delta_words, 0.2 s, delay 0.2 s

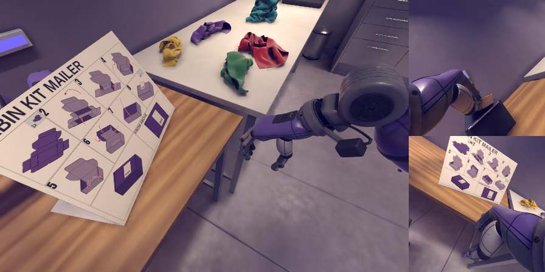R 133 347 226, 0 99 -10, -84 6 53, 48, tips 15 15 124, 21 78 125, 4 79 125, -12 79 122. L -461 335 484, -37 69 62, 35 72 -60, 0, tips 15 -41 123, 21 -53 125, 4 -53 125, -13 -49 121. Base. Head 0 49. Camera 447, 0 76 65, 100 0 0

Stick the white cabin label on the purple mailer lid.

R left 30 up 34 away 17 ccw 6 close 1t499500500i499500500m500499500r500500500 L left 3 up 61 near 6 tipaway 8 cw 1 tipleft 4t501496499i500506498m501504498r500500500 B500500500 E500500
